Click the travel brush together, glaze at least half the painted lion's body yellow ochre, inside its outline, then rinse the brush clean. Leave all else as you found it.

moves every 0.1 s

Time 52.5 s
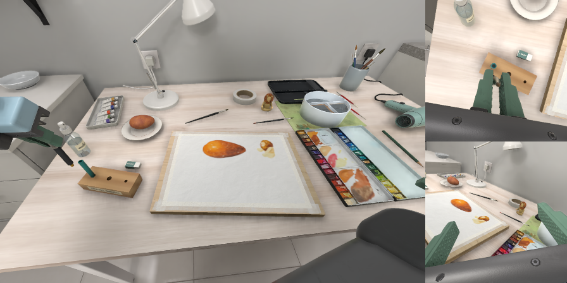C545 R594558303434506575566456562110e605613218 L414567317497590543600500506010e372536233 E479545

L499501505
L499503510
L499505513
L499507513
L499507509
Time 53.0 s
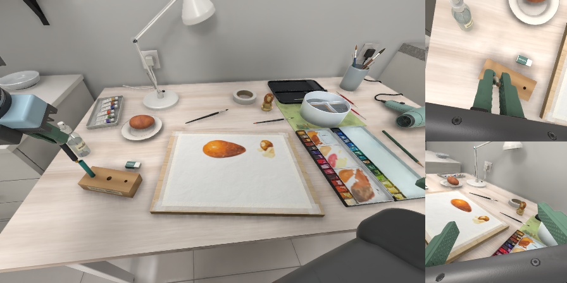C545 R594558303434506575566456562110e605613218 L414569321497591542600500506010e374537236 E479545

L500507503
L500506500
L500506500
L500505500
L501504500
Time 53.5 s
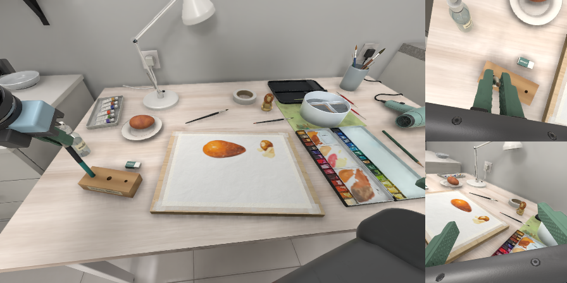C545 R594558303434506575566456562110e605613218 L414572322497590543600500506010e374539236 E479545

hold
hold
hold
L499504500
L499507500
L500510500
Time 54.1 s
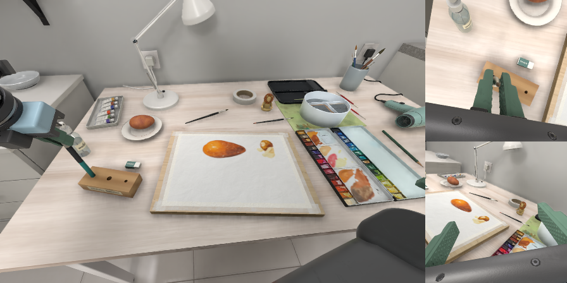C545 R594558303434506575566456562110e605613218 L414572323497590543600500506010e373539236 E479545

L500512500
L499512500
hold
hold
R496501502498499501460 L499510500
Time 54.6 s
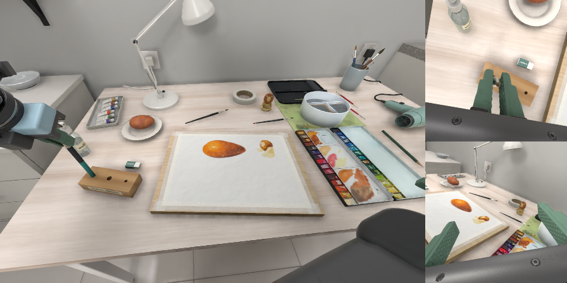C545 R594558304434506575566457562109e605613218 L414573323497590544600500506010e373540236 E479545

R491501502495498502460 L499507500
R484502503491495503460 L499501500
R478503503488494505460 L499495500
R475503504487493506460 L500487500
R475503505486492507471 L501481500
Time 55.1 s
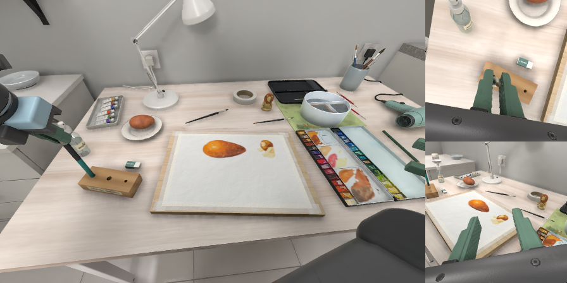C545 R584559305426514565561475575037e611609217 L414569322497590543600500506010e374538236 E479545

R475503507485492507500 L501479499500500499500e502487501
R475503508485492506500 L501479499500499498500
R474502509486492506500 L503480496501500495500
R472502510486493507500 L506485493502500492500
R469502510485493507500 L508491491503500488500
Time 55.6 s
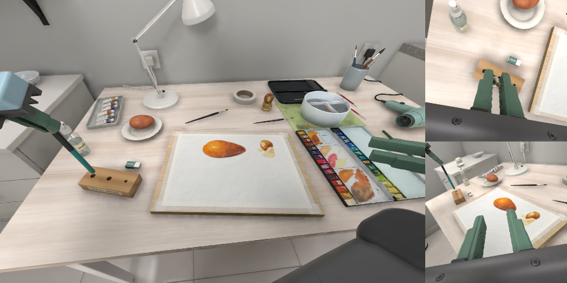C545 R569561310415520549550505586030e621602225 L416559320505589544599491506010e373534235 E479545

R466502509485492506500 L510495489503500485500
R464502508485492506500 L510497487503500483500
R462502507486493507500 L511498486504500483500
R460501506486493507500 L511499486504501482500
R458501505486492507500 L511499486504501482500
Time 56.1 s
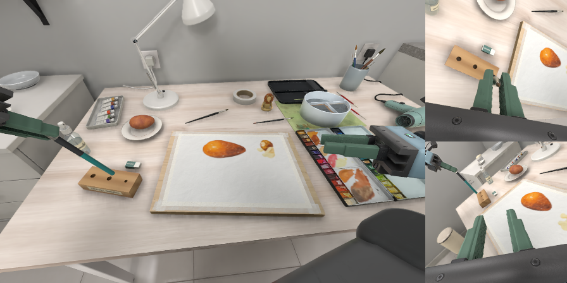C545 R548562313407520530535534587030e630595239 L421558313532580550592460504010e368541225 E479545

R456501503485492507500e514479536 L511499486504500482500
R455501500485492507500 L512498487504500482500
R455500496485492507500 L511498486504501483500
R455499494486493507500 L510497486504501483500
R456499492487493506500 L510497486503500483500e495509476
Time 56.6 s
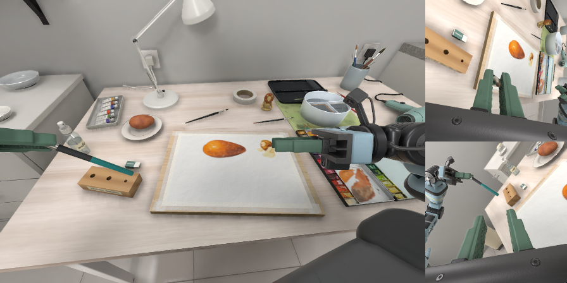C545 R524562312402514510517560578030e635583259 L427556306556562556575433500010e364548212 E479545

R458499490487493506500e501470542 L510497487503500484500e496507477
R463498489488493506500e497474538 L509498488503500485500e496507480
R468498488489494506500e490491532 L508498489503501486500e498507481
R469497487489494505500e483510528 L508498489503501486500
R467495484487493506500e476521527 L508497488504500485500
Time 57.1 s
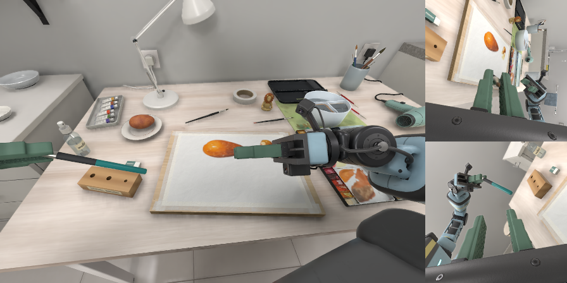C545 R506561305400506496502578563030e632575278 L432555299570541558554416495010e363551201 E479545

R464495483486493507500e471525527 L509496486504500483500
R464496484486492507500 L509496486504501483500
R465497487486492506500 L509496486504501483500
R466497492486492506500 L509496486504500483500
R470498495487493505500 L507497488503500485500
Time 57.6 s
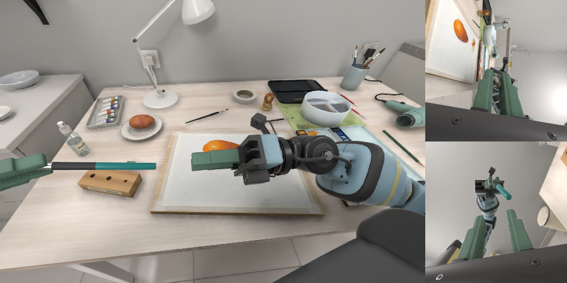C545 R487559299402491482484590540030e613590291 L437553292579514560526404488010e363556190 E479545

R478499497490495504500 L505498491502500489500
R487499499494497503500 L503498494502500493500
R494500500
hold
R500500500 L501500500
hold
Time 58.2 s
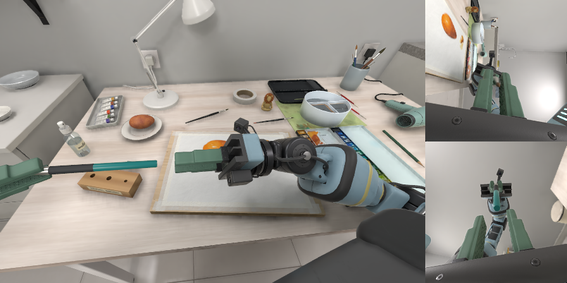C545 R482559298403486479480593532030e605595293 L438552290579506560518403486010e364558186 E479545

R501498500 L502498500
R500492501 L507492501
R499485502500500501500 L512487503
R495482501 L514484503
R492482500 L513485503
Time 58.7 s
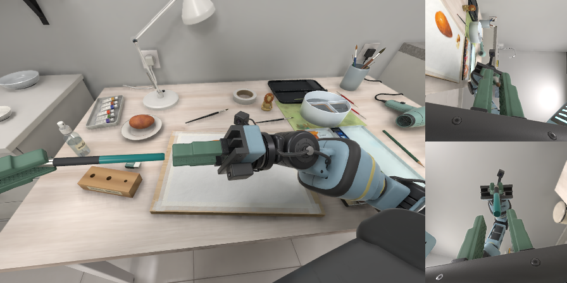C545 R481553298403485479479592532030e604592296 L442548291580506560518403486010e363557190 E479545

R490483499 L512487503
R490485499 L511488502
R489487498 L509489502
R489489498 L508491502
R491491498 L506493501
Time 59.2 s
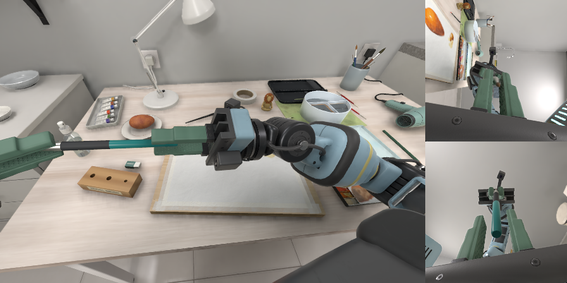C545 R475546297403485479479592532030e599585305 L448542292580506560518403486010e363554196 E479545

R493493499 L504495501
hold
hold
hold
hold
R500500499500500500470
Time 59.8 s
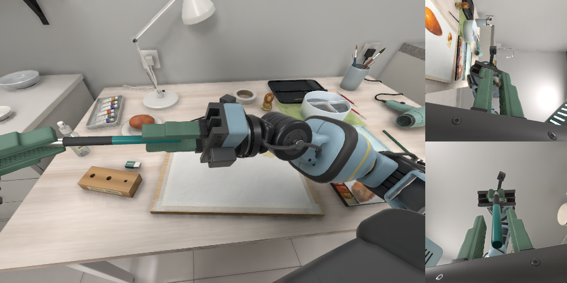C545 R474544297403485479479592532030e597583307 L449540292580506560518403486010e363554197 E479545

hold
R500500500
hold
hold
hold
L500500500500500500522
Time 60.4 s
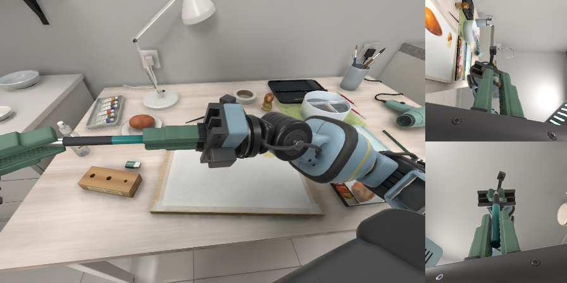C545 R474544297403485479479592532011e597583307 L449540292580506560518403486010e363554197 E479545

hold
hold
hold
L499500499
L494499498
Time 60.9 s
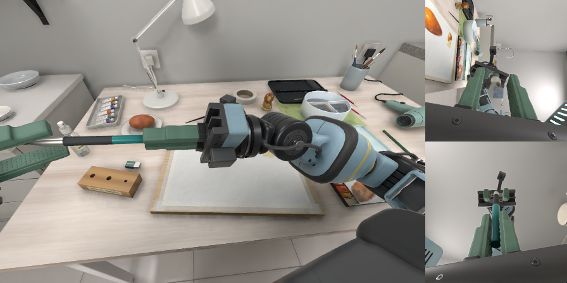C545 R474544297403485479479592532011e597583307 L449540292580506560517403486032e363554196 E479545

R501500500 L488498497
R504501501 L478497496
R508501502 L470495493
R514502503 L468494489
R520502506500500499500 L471494485
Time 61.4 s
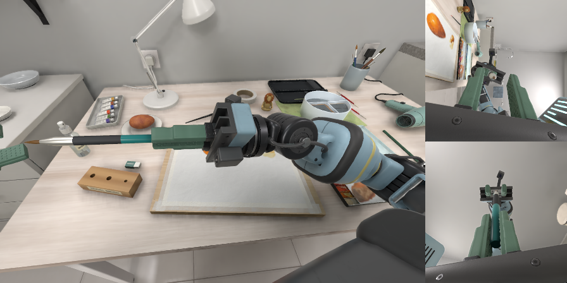C545 R477544298403485479479592532011e601585304 L436538289579506560518403486032e363553187 E479545

R526503512500502496500 L478495478500501499500
R530502518500505492500 L484495471
R534501525500507488500 L488495465
R537500530500509486500 L491495463
R538500533500510484500 L492495465e518468457
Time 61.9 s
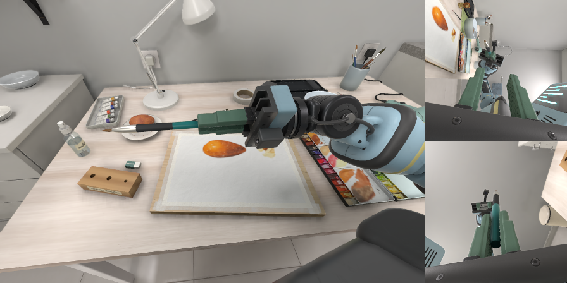C545 R494545309401501489498594533011e618573297 L428536273580505560517402486032e368539165 E479545

R538501532500510484500 L492495468e519477463
R538501532500510484500 L494496476e516483473
R539502533499510484500 L496498485
R539502533499510484500 L499499493
R540502533500510484500
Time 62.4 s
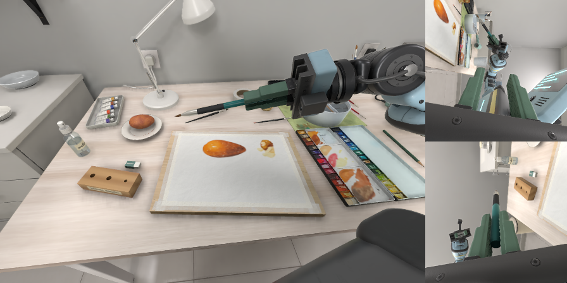C545 R514546326405531507531590530011e631555289 L425534262580505560517402486032e375530152 E479545

R540502532500509484500 L500500500
R540503532500509484500
R540504532500510484500
R541504532500510483500
R541504532500510484500
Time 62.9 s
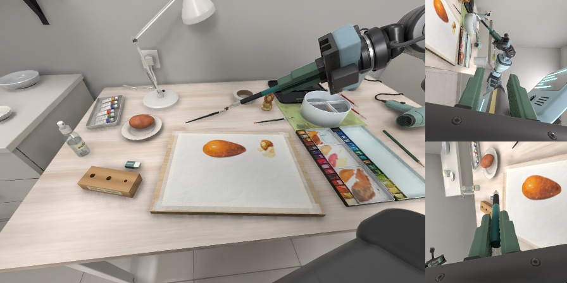C545 R536547343421557523561576522011e633549286 L425534262580505560517402486032e375530152 E479545

R541504532500510484500
R541505531500510484500
R541505531500510483500
R541506531500510483500
R541506532500510483500
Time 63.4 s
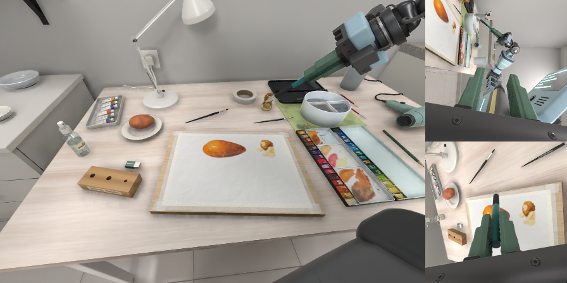C545 R558549360446576536583555508011e629550292 L425534262580505560517402486032e375530152 E479545

R541506532500510484500
R542506531501509484500
R542506531501509483500e490496512
R542506531500510483500
R542505531500510483500
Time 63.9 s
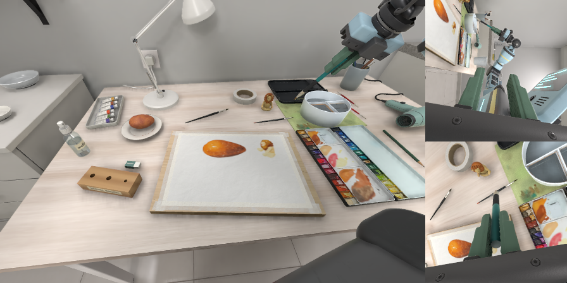C545 R581552377478588542596528491011e623549299 L425534262580505560517402486032e375530152 E479545

R541506530501509483500
R540506529501509484500
R536505527501508485500
R527503521501506489500
R516502513501504492500
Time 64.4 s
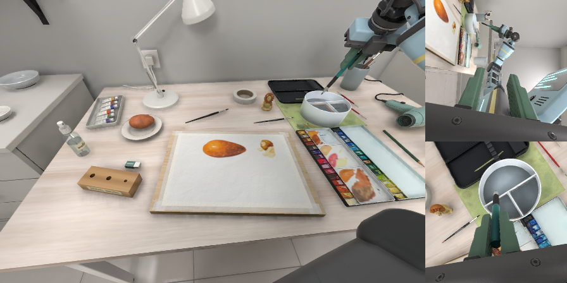C545 R601555391508590543597503476011e617547305 L425534262580505560517402486032e375530152 E479545

R507501507
hold
hold
hold
hold
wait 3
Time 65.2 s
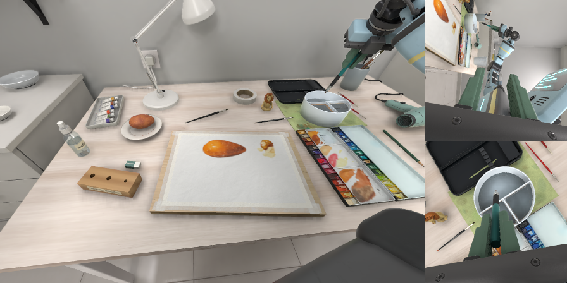C545 R603555393512589544597500475011e616547306 L425534262580505560517402486032e375530152 E479545

R500507502
R501515505
R502522509
R503526511
R503529513
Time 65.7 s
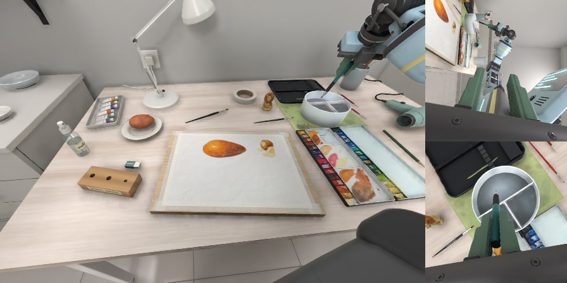C545 R603563396511589544597500475011e615550306 L425534262580505560517402486032e375530152 E479545

R504528513
R503522511
R502516507
R495509503
R489503500
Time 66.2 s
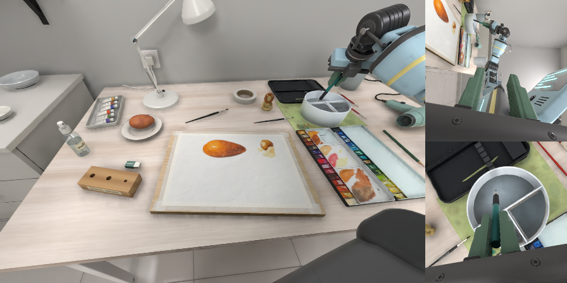C545 R604574401512589544597500475011e614553307 L425534262580505560517402486032e375530152 E479545

R496499500
R509499501
R516499502
R515500502
R503500500
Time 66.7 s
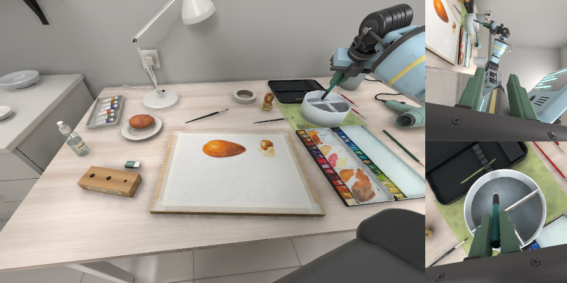C545 R607574402511589544597500475011e614553307 L425534262580505560517402486032e375530152 E479545

R492500499
R491500499
hold
hold
hold
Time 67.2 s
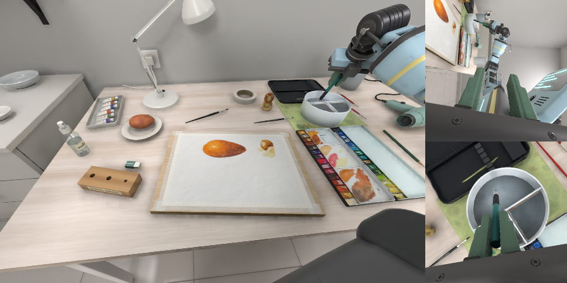C545 R605574401512589544597500475011e614553307 L425534262580505560517402486032e375530152 E479545

hold
hold
R499495498
R498490495
R497481491
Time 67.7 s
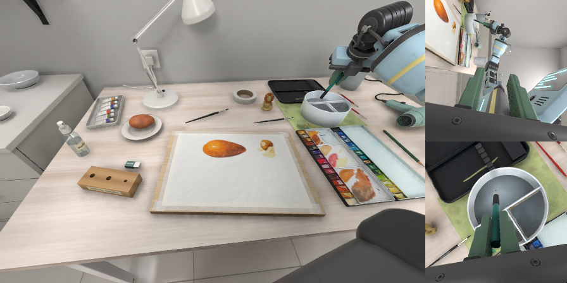C545 R604572400512589544597500475011e614552307 L425534262580505560517402486032e375530152 E479545

R497474487
R496469485
R495469484499500500500
R490473480498499501500
R484478476496498501500
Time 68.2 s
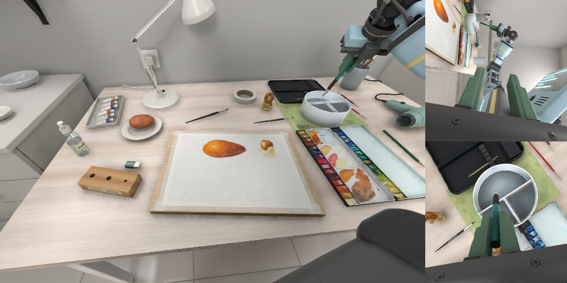C545 R602557392511590543597500475011e616548305 L425534262580505560517402486032e375530152 E479545

R475486469493496501500
R468494465491495502500e503493498
R466503464490495502500e506491495
R468512465490495502500e507494494
R471523469491495502500e509501491
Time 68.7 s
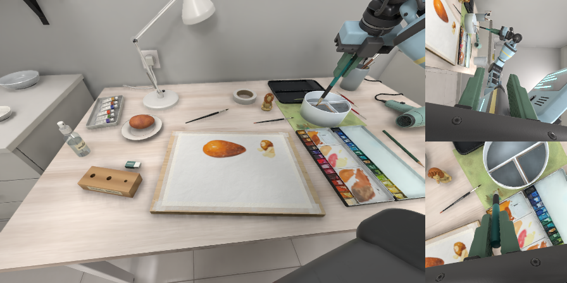C545 R586556374506595531599499483011e619545303 L425534262580505560517402486032e375530152 E479545

R476529474492496502500e508507492
R483525481494498502500
R490517488496499501500
R495507495498499501500
R498503498
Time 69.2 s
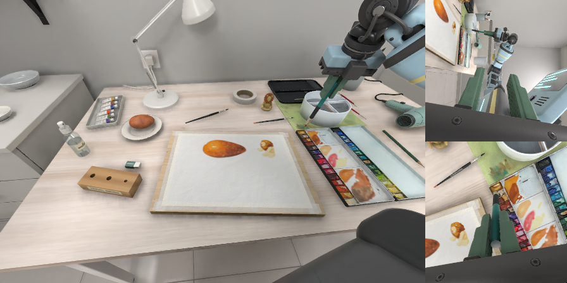C545 R578566365503598522599500488011e621548301 L425534262580505560517402486032e375530152 E479545

hold
hold
R501504502
R502509504
R503514506
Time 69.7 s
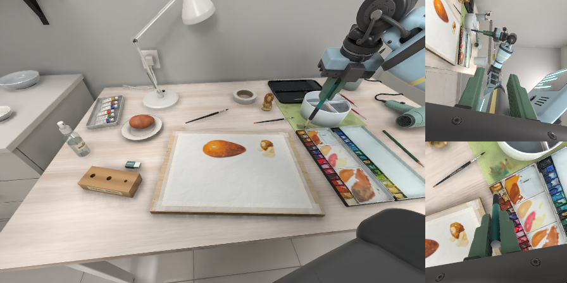C545 R578568366502598522599500488011e621548301 L425534262580505560517402486032e375530152 E479545

R503516506
R502514504
R501509502
R501506501
R500504500
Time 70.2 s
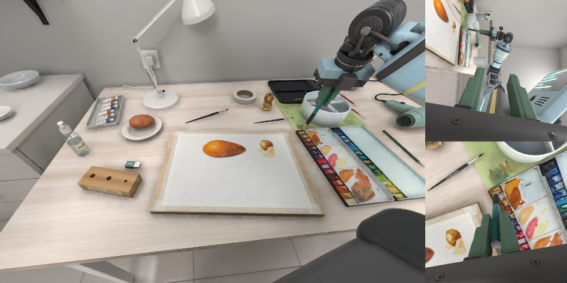C545 R579574368502598522599500488011e622550300 L425534262580505560517402486032e375530152 E479545

R500502500
R500501500
hold
hold
R501500500
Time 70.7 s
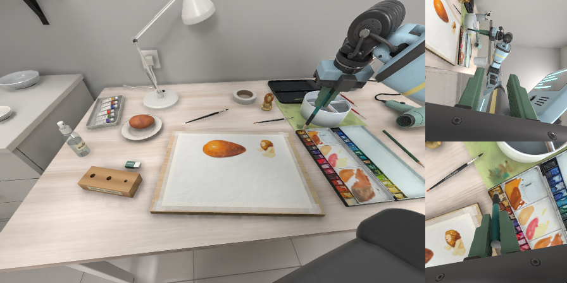C545 R579575368502598522599500488011e622550300 L425534262580505560517402486032e375530152 E479545

R502500500
R505500500
R505500501
R500500500
R494500499
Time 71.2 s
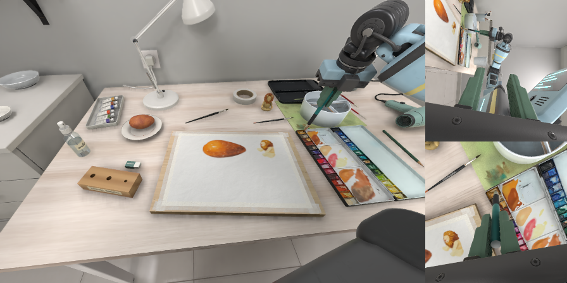C545 R581575368502598522599500488011e623550299 L425534262580505560517402486032e375530152 E479545

R490500499
R491501499
R499501500
R506500501
R510500501
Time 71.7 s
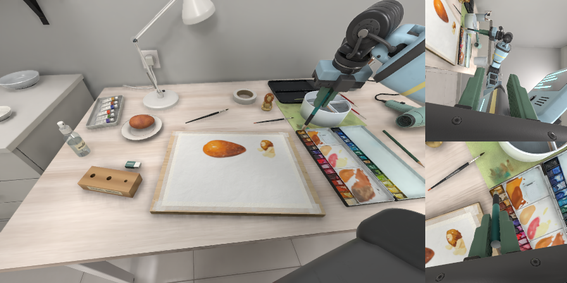C545 R579575368502598522599500488011e622550300 L425534262580505560517402486032e375530152 E479545

R509500501
R502500500
R494500499
R490501499
R491501499
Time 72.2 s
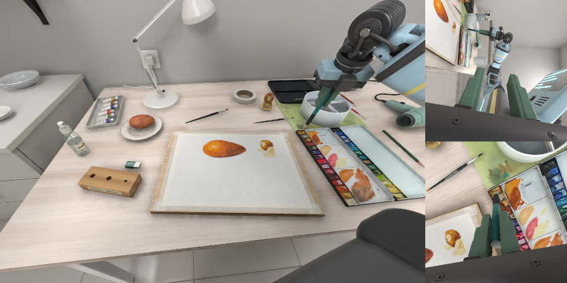C545 R579575368503598522599500488011e622550300 L425534262580505560517402486032e375530152 E479545

R498500500
R505499501
R506498501
R503495500
R500489499
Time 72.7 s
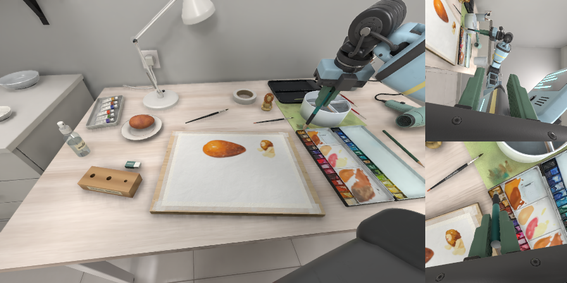C545 R579574368502598522599500488011e622550300 L425534262580505560517402486032e375530152 E479545

R498483499
R493479494501498500500
R486479487501496500500
R477483479502494500500
R470488473502492500500
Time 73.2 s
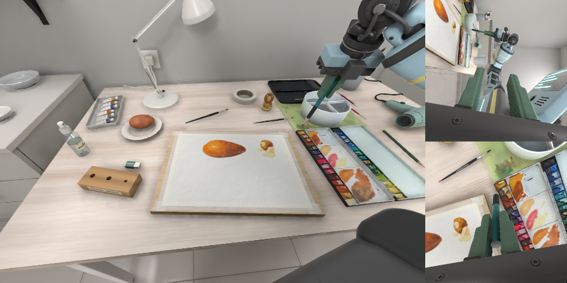C545 R574564362501597524600500493011e621548301 L425534262580505560517402486032e375530152 E479545

R467492469502492500500e499496501
R467496468502492501500e501491499
R466501467502491501500e500493500
R466505468502491501500
R467508469502491500500
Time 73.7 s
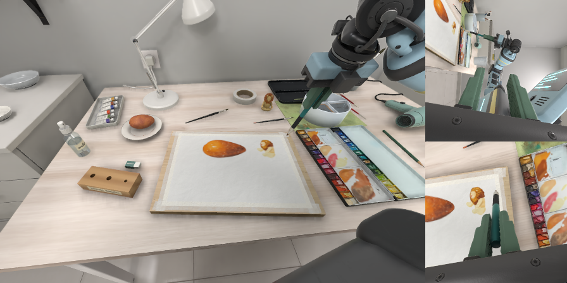C545 R556563345497596529600500509011e620546302 L425534262580505560517402486032e375530152 E479545

R470510472502492500500
R478508479502494501500
R486505487501496501500
R494503494
hold
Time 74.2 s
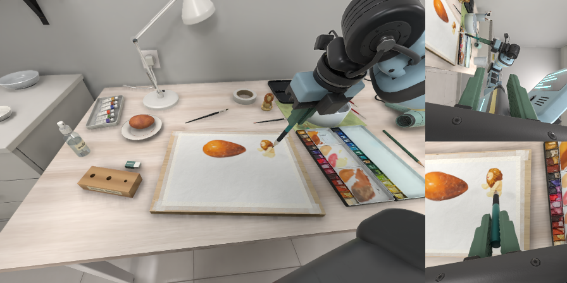C545 R546566335494595531598500518011e618547304 L425534262580505560517402486032e375530152 E479545

hold
R500500500
R500501500
R500504501
R500509501
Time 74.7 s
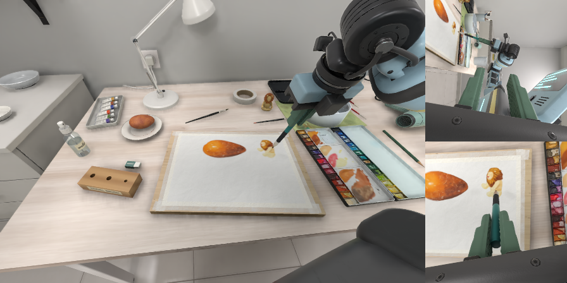C545 R546567336494595531598500518011e618548304 L425534262580505560517402486032e375530152 E479545

R500512501
R500512501
R500510501
R499506501
R499503499
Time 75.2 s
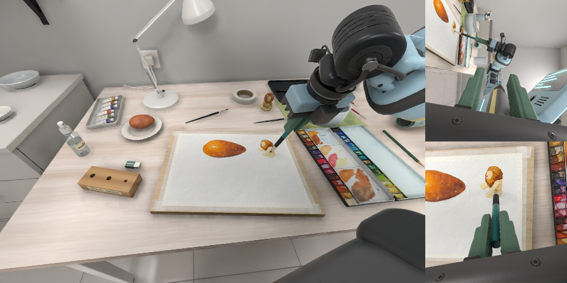C545 R546572336494595531598500518011e619549303 L425534262580505560517402486032e375530152 E479545

R498502496
R497501494
R497500492
R500500493
R503500497
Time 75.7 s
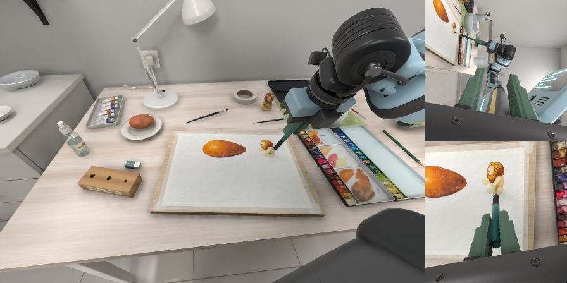C545 R545573333494595531598500518011e619549303 L425534262580505560517402486032e375530152 E479545

R504501503
R503501508
R502501512
R501501512
R499501505
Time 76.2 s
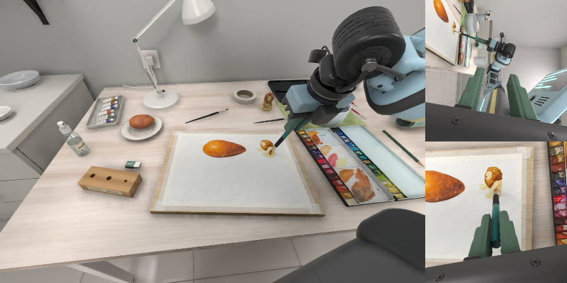C545 R546573337494595531598500518011e619550303 L425534262580505560517402486032e375530152 E479545

R496500498
R494500495
R494500495
hold
hold
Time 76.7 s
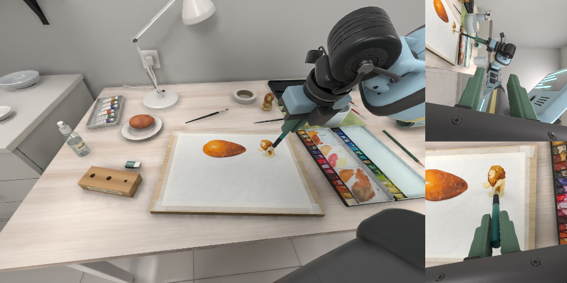C545 R544573336494595531598500518011e617550304 L425534262580505560517402486032e375530152 E479545

hold
R499501497
R498501494
R495500493
R494500494e497497503
